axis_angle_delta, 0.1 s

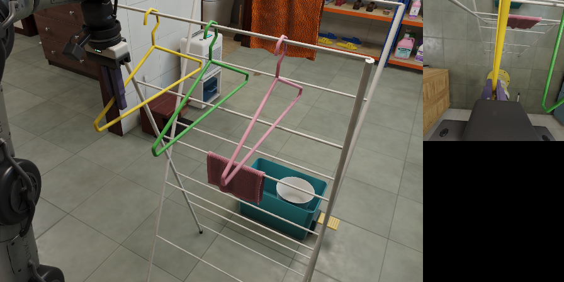R 361 132 1129, 9 0 -100, -1 -100 0, 7. Camera -97 -366 1498, 70 41 -58, 52 -86 3

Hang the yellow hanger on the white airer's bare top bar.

position: 0.0 0.0 0.0; gripper: 4.5
